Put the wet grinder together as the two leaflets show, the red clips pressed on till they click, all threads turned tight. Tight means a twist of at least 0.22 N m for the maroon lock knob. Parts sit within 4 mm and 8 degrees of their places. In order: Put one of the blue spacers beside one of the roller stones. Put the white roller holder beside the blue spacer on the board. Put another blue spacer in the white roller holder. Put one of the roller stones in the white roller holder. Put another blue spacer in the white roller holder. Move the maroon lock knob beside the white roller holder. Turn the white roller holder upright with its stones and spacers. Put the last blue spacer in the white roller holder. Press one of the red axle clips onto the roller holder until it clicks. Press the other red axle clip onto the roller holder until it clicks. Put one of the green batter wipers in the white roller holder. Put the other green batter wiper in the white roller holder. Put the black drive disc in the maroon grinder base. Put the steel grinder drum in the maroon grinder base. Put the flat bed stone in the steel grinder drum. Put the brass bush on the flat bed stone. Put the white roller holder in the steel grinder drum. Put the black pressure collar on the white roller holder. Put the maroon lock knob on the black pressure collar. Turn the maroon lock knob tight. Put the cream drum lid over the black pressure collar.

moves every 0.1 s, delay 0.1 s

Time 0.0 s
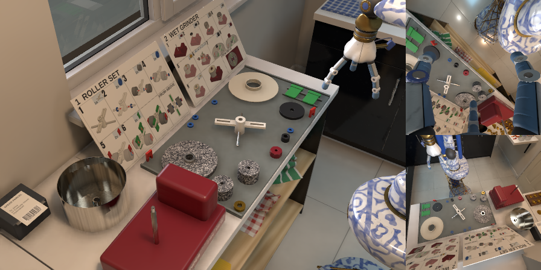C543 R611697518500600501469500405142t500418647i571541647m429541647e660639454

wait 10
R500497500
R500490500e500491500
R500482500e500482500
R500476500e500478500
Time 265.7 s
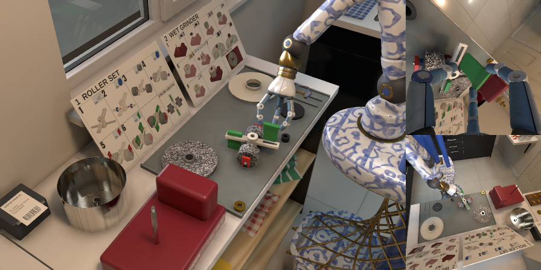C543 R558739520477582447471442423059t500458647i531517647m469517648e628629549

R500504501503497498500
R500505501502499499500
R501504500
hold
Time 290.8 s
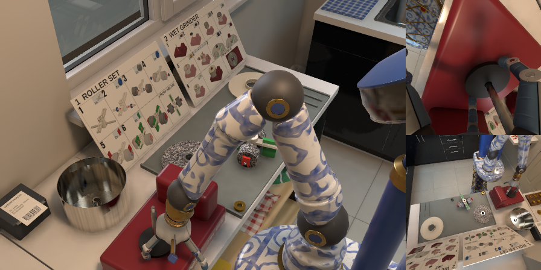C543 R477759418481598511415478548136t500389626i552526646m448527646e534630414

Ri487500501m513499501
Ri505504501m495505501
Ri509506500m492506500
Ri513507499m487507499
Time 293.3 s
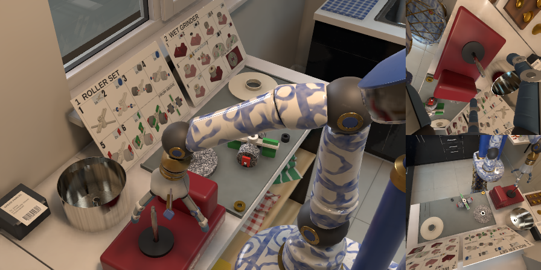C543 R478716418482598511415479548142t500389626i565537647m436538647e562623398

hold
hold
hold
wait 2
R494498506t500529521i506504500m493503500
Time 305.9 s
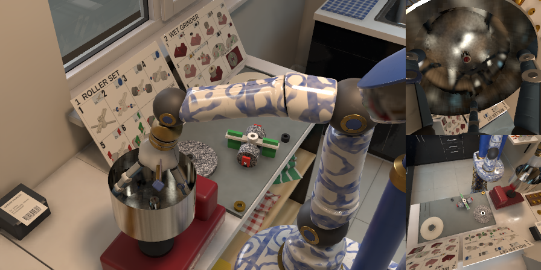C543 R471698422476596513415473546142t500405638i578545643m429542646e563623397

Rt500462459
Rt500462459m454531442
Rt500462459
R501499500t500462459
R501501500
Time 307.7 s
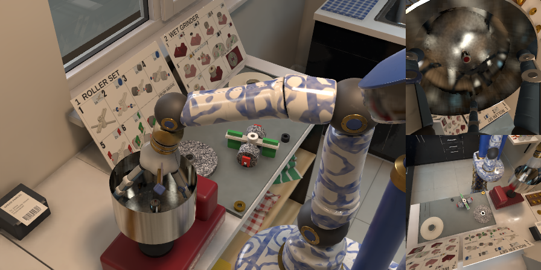C543 R471700422476596514415473545142t500404638i578545643m429542646e563623397

R500515501499500499500t500464460
R500521502t500463460i540526446m454531442
R499527502
R499533501t500463460i540526446
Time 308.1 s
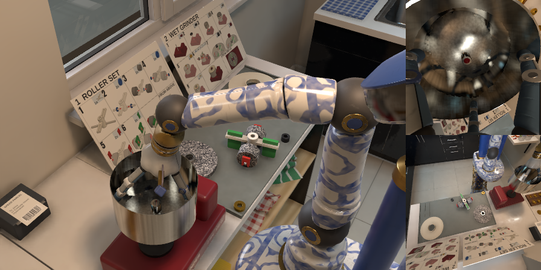C543 R472702422476596513415473545142t500405637i578544643m430542646e563623397

R499541502t500463460
R498547505t500464461m452529442
R498547508t500467463i538530446
R498546511t500467465i535534447
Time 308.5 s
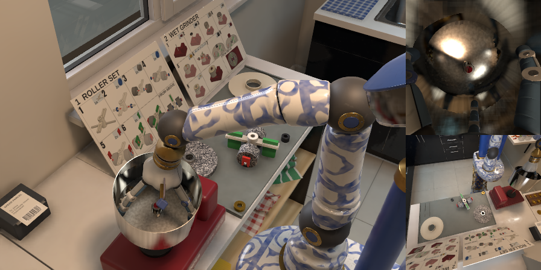C543 R472712419476596511415474546142t500400632i583537642m430545646e560623399

R498501504499500500500t500477483i527531464m464522461 B500500500
Rt500478484i526531464m464521462
Rt500478485i527529464m467520464
R500501502t500477483i529526465m471517468
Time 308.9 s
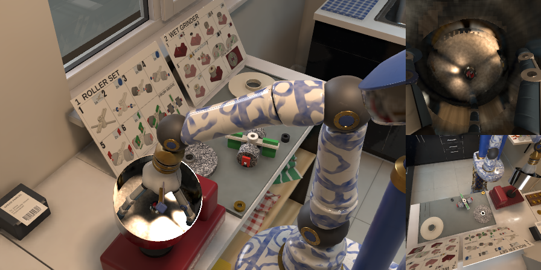C543 R471713419476597510415475546142t500404637i578543644m423549643e560623399

Ri528524466m473515470
Ri528522467m475514472
Ri527521469m478512475
Rt500474477i526520470m480511477
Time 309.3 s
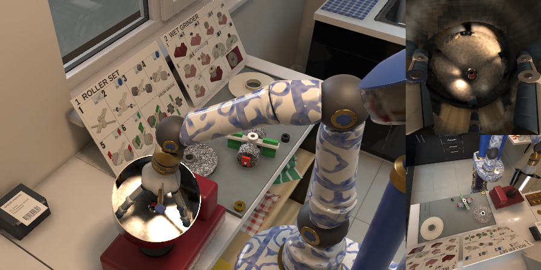C543 R471714419476597510415475546142t500407642i576546644m421550642e560623400

Rt500474476i524519471m482509478
Rt500475476i523518473m484507480
Rt500475475i521517474m486506480
Rt500477479i519516476m486505481
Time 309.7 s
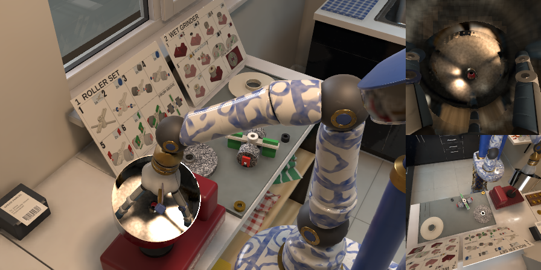C543 R471714419476597510415474546142t500404636i575545646m421548643e560623400

Ri517515477m486506481
Rt500479484i515515478m486506481
R502497501500500499500i515515478m486506481
R502497501499500499500t500480486i515515477m486507480
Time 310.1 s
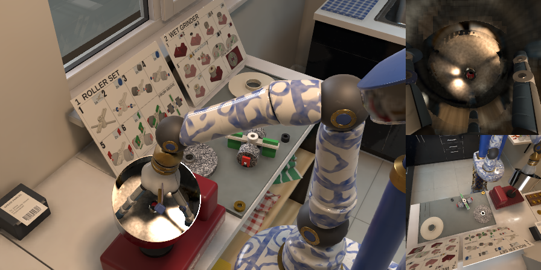C543 R471714419476597510415474546142t500403635i574544646m420546643e560623400

R501497502497500498500t500481487i516514477m487507480
R500497503496500498500t500484489i516514477m487508480
R499497505494500498500t500486491i516514477m487509480
R499497505493500497500t500487492i516514477m486509480
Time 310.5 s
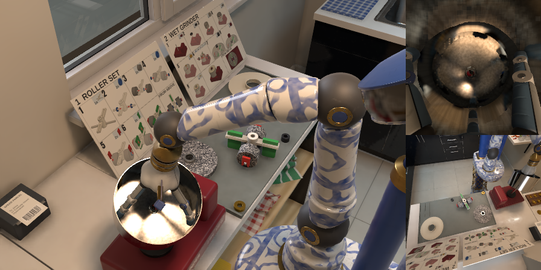C543 R471714420479598503414480547142t500400634i574545646m421544644e558623402

R499498505492500497500t500489493i517513477m487509480
R498499506492500497500t500490493i517513477m487509480
R498499506491500497500t500491493i517512477m487509480
R498500505491500497500t500491494i517512477m487508480
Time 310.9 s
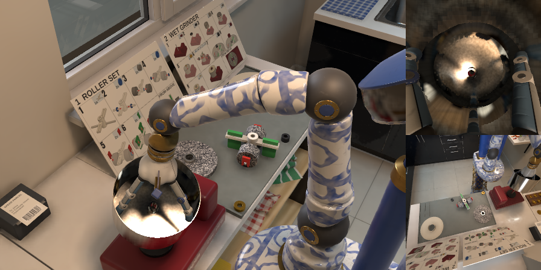C543 R471714421483598492413489549142t500402636i575546646m421546644e555624406

R498501505491500497500t500492495i518511477m486508480
R498501505491500497500t500492495i518511477m486507480
R498502505491500497500t500493495i519510477m486506480
R498502504492500497500t500493496i519509478m486506481
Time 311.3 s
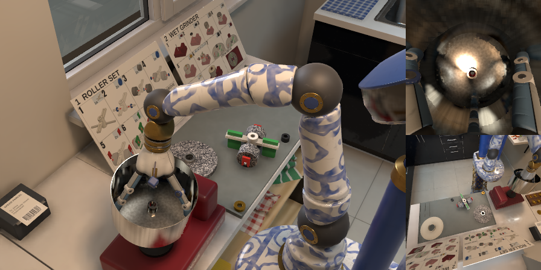C543 R470714422488597479413500550142t500403637i575547645m421548643e550625412

R498503503493500498500t500493496i519509478m486505481
R499503502494500498500i519508478m486505481
R499503502496500498500t500494497i519509478m486504481
R499503501497500499500t500494496i518508478m485504481
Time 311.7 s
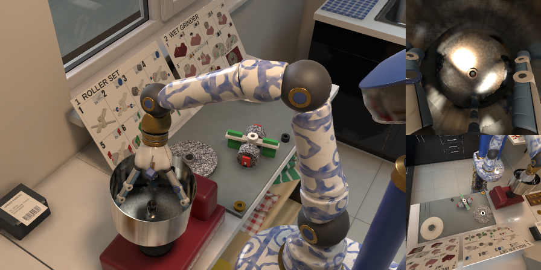C543 R470714423492595469413509549142t500404638i577546645m421548643e547627417

Ri518509478m486504481
R500499502t500494496i514509480m487506481
Ri513509480m488506481
Ri513509480m488506481
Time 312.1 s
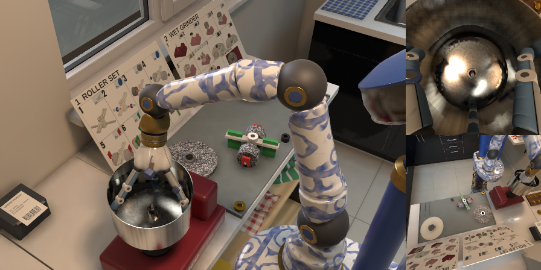C543 R470715423493594467414511549142t500405638i582546642m419547642e545628419

Ri513509480m488506481
Rt500494496i513510480m488505481
Ri513510480m488505481
Rt500494497i512510481m488505482
Ri513509481m488505482
Rt500494497i513509481m488505482
R500500500500500500500i513509480m488505481
Ri513509481m488505482
Ri513509481m488505482
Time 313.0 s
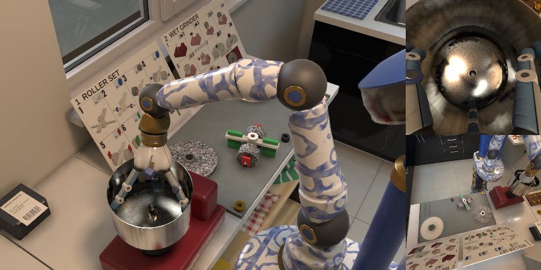C543 R470715423493594465414512549142t500406640i582548641m418547642e545628419

Rt500493495i513509481m488505482
R500500500500500500500i513509481m489505482
Ri513508481m489505482
Ri513508481m489505483
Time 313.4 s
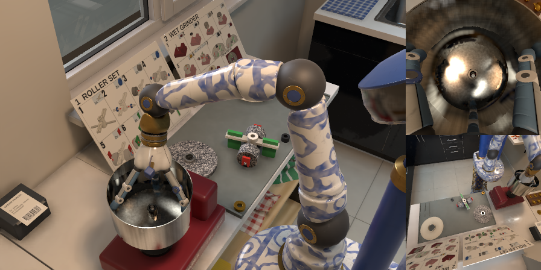C543 R470715423493593465414512549142t500407639i582549641m417548641e545628419

Ri513507481m489505483
Rt500496499i511506484m492503486
Rt500491495i512506481m486507480
Rt500484488i517508476m483509476
Rt500475479i525510471m468516469
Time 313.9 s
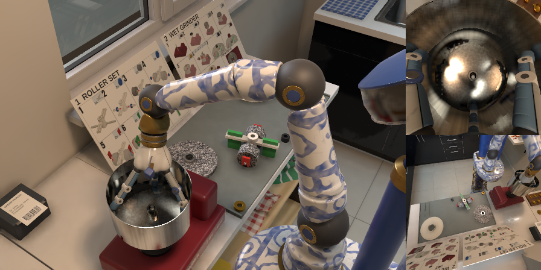C543 R470716421493593464413512549142t500410641i578551642m427543644e545628419

Rt500470475i527511469m463519467
Rt500468474i528511469m467517466
Rt500468474i526513469m476512469
Rt500468472i525514469m476512469
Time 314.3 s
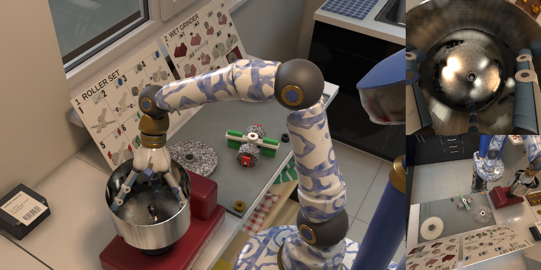C543 R469716422492593464413512549142t500407636i580545643m415550639e545628420

Rt500467471i525515469m476512470
Rt500466470i524516469m477512470
Rt500466469i524517469m478512471
Rt500465468i524518469m478512472
Rt500465467i524518469m479512473
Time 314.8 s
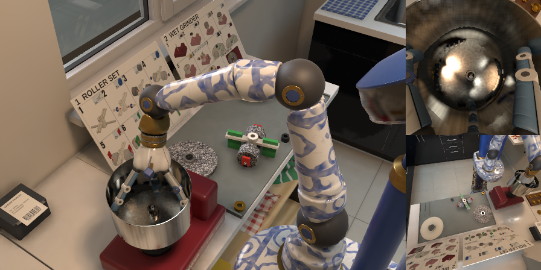C543 R469716423491593465413510549142t500404634i581541644m416547640e545628419

Rt500465466i524519469m479512472
Rt500464465i523519469m479513472
Rt500464464i523520469m479513472
Rt500463462i523520469m480514472
Rt500463462i523521469m480514472
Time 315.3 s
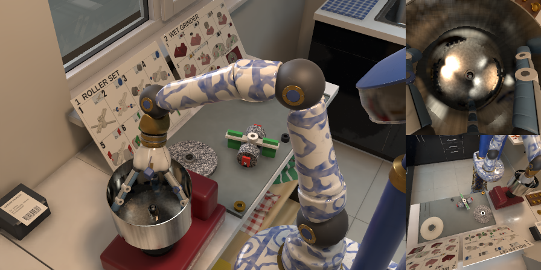C543 R469716423491593465413510549142t500403633i581540644m416546640e545628419

Rt500463462i523521469m480515472
Rt500463463i523522469m480515472
Rt500463463i522522469m480515472
Rt500463463i522522469m480515472
Rt500463463i522523469m480516472
Rt500464463i522523469m481516472
Rt500464463i522523469m481516472
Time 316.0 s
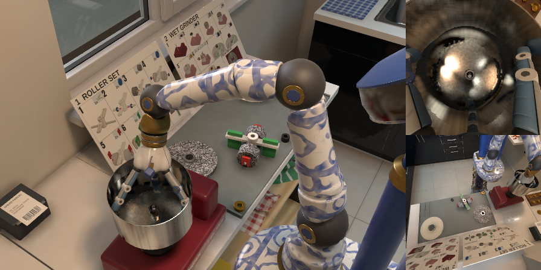C543 R469716423491593464413510549142t500403633i581542644m416546641e545628419

Rt500464463i521523469m481517472
Rt500464463i521523468m480517471
Rt500464464i521523469m481517472
Rt500464464i521523469m481517472
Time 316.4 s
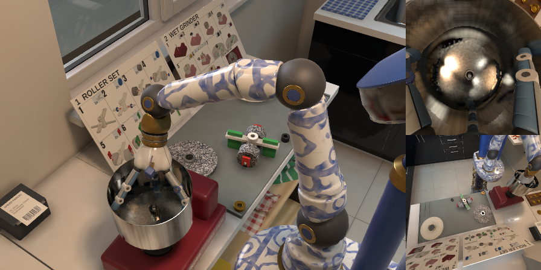C543 R469716423491593464413510549142t500403633i580544644m416546641e545628419

Rt500464464i521523469m481517472
Rt500464464i521523469m481518472
Rt500464464i521524469m481518472
Rt500464463i521524468m482518471
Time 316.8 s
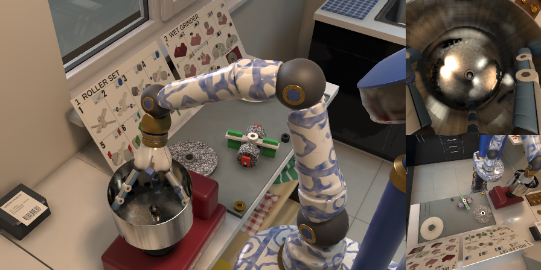C543 R469716423491593464413511549142t500403633i580544644m416546641e545628420

Rt500464463i520524468m482518471
Rt500464463i520524468m482518471
Rt500463463i520524468m482519471
Rt500463463i520524468m482519472
Rt500463463i520525468m482519472
Rt500463463i520525468m483519472
Rt500463463i520525468m483520472
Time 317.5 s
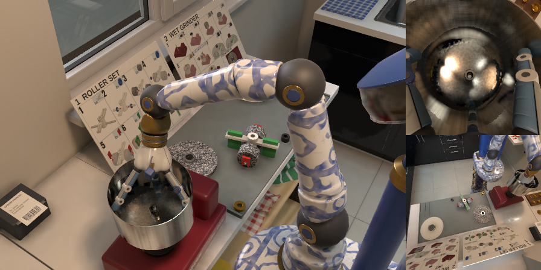C543 R469716422492593464414511549142t500403633i580544644m416546640e545628419

Rt500463463i520525468m483520472
Rt500463463i520525468m483520472
Rt500463463i520525468m483520472
Rt500463463i520525468m483520472
Rt500463463i520526468m483520472
Rt500463463i520526468m483520472
Rt500463463i520526467m483520471
Rt500463463i519526467m484521471
Rt500463463i520526467m484520471
Rt500463463i520526467m483520471
Rt500463463i520526467m483520471
Rt500463463i520526467m483520471
Rt500463463i520526467m483520471
R501496502t500463463i520526467m483520471
R501495503t500463463i520526467m483519471
R501496504501500499500t500463463i520526467m483519471
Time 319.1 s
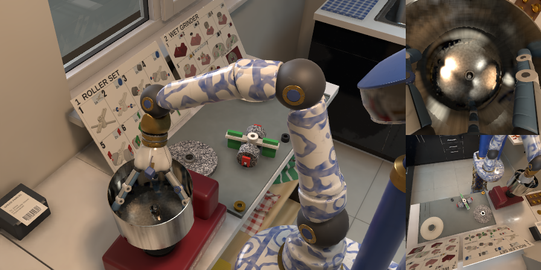C543 R469716422492593464414512549142t500403633i579545644m417549640e545628420

R501497504498500499500t500463463i519527467m483519471
R501498505496500498500t500463463i519527467m483519471
R502500505495500498500t500463463i520527467m483519471
R502500505495500498500t500463463i520526467m483519471
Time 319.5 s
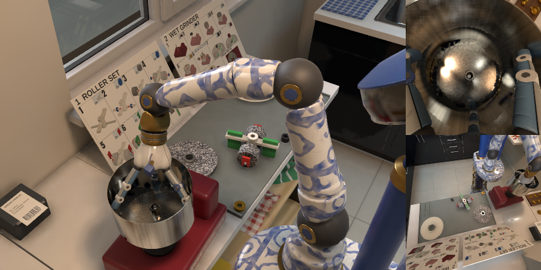C543 R469716423493591460414514548142t500404633i579545644m417549640e544629421

R502500504495500498500t500463463i520526467m483518472
R503500504496500498500t500463463i520526467m483518472
R503500503498500498500t500463463i520526467m483518472
Rt500463463i520526467m483518472
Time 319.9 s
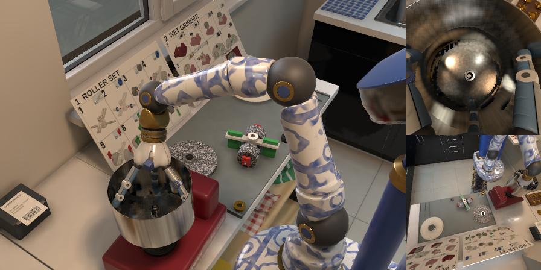C543 R469717424494588453414519547142t500404633i579545644m417549640e542630425

R503498502500500499500t500463463i520526467m483518472
Rt500463463i520526467m483517472
R502497502t500463463i520525467m483517472
Rt500463463i521525467m483516472
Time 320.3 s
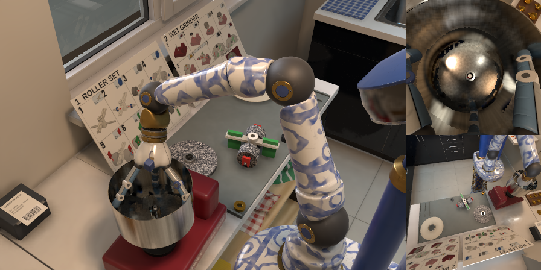C543 R470717424494587452414520547142t500404633i578546644m416550639e542631426

Rt500463463i521525467m483516472
Rt500463463i521524467m483516472
Rt500463463i521524467m483516472
Rt500464464i521524468m483516473
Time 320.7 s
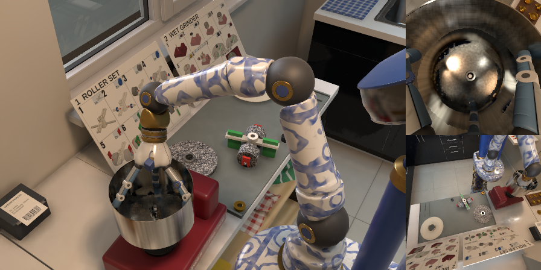C543 R470717424495587452414521547142t500403632i577547644m416550639e542631426

Rt500464464i522524467m483516473
Rt500464464i522523467m483516473
Rt500465464i522523467m483515473
Rt500465465i522523468m482515473
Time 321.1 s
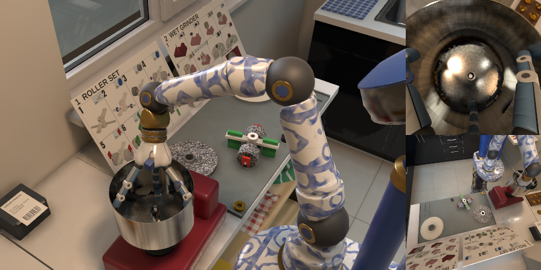C543 R470717424495587452414521547142t500401631i577547644m416550639e542631426

Rt500466465i522523467m482515473
Rt500467466i523523467m483515473
Rt500467466i523523467m483515473
Rt500467466i523523467m483515473
Rt500467466i523522467m483515473
Rt500467466i523522467m482515473
Rt500467466i523522467m482515473
Rt500467466i523522468m482515473
Rt500467466i523522468m482515473
Rt500467466i524522468m482515473
Rt500467466i524521468m482515473
Rt500467466i524521468m482515473
Rt500467466i524521468m482515473
Rt500467466i524521468m482515473
Rt500467466i524521468m482515473
Rt500467466i524521468m482515473
Rt500467466i524520468m482515473
Rt500467466i524520468m482515473
Rt500467466i524520468m482515473
R501498503500500501500t500467466i524520468m482515473
R501499503499500501500t500467466i525520468m482515473
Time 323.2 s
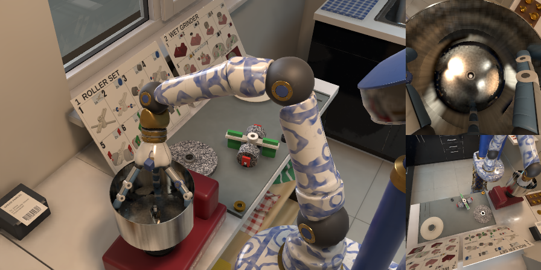C543 R470717424495587452414521547142t500399630i577546644m415549639e542631426

R501500503499500501500t500467466i525520468m482515473
R500499502499500501500t500467466i525520468m482515473
R501499502t500468466i525520468m482515473
R501500502499500501500t500468466i525519468m482515473
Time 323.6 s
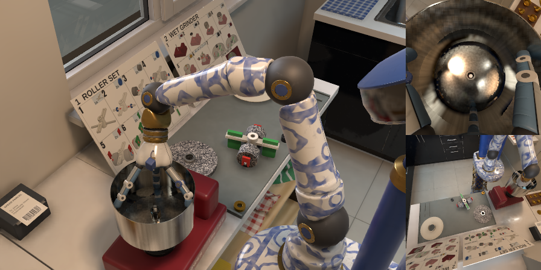C543 R470718424494586449414521546142t500399630i577546644m415549639e542631427

R501500502t500468466i525519468m482515473
R501501501499500501500t500468467i525519468m482515473
R500502501t500468467i525519468m482515473
R500503501t500468466i526519467m483515473
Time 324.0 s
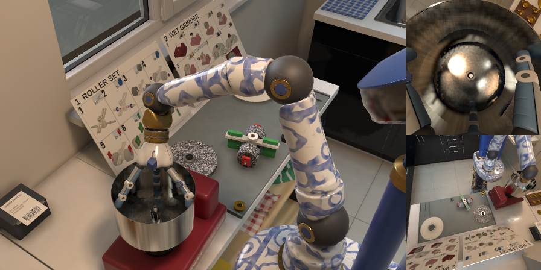C543 R470719424493585448413521545142t500399629i577546645m415549639e542631428

R500503502t500468467i526519468m483514474
R500503501t500468467i526519468m483514474
R500503501t500468467i526519468m483514474
R500503501t500468467i526518468m483514474
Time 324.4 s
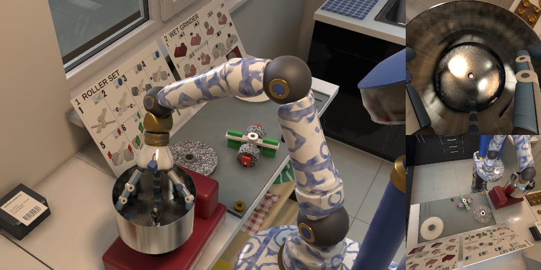C543 R470722424493585448413521545142t500398629i576546645m415550639e541632429

R500503501t500468467i526518468m483514474
R500503501t500468467i526518468m483514474
R500504501t500468467i526518468m482514474
R500503501t500468467i526518468m482514474
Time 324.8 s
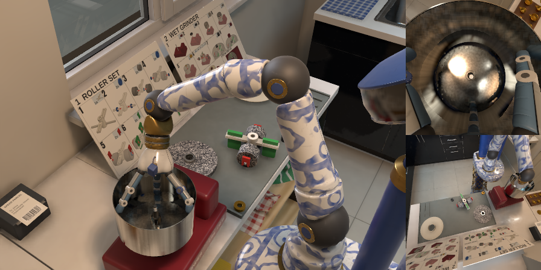C543 R470724424493585448413521545142t500398629i576546645m415550639e540633430

R500503501t500468467i527518468m482514474
R501503501t500469467i527518468m482514474
R501503501t500469467i527518468m482514474
R500503501t500469467i527517468m482514474
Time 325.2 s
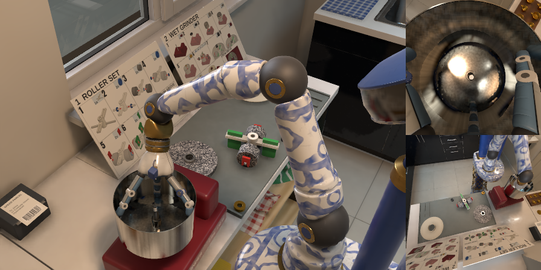C543 R470726424493585448413521545142t500398629i576546645m415550639e540633430

R500503501t500469467i527517468m482514474
R500503501t500469467i527517467m482514473
R501503501t500469467i527517467m482514473
R501503501t500469467i527517467m482514473
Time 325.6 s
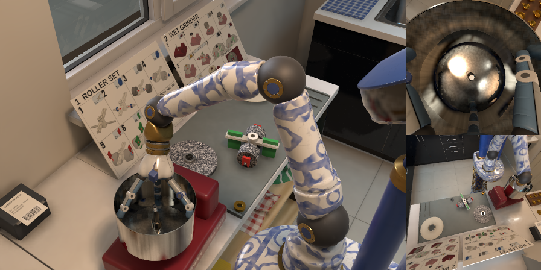C543 R470729424493585448413521545142t500398629i577545645m415550639e539634432

R500503501t500469467i527517467m482514473
R500503501t500469467i527517467m482514473
R501503501t500469467i527517467m482513473
R501503501t500469467i527517467m482513473
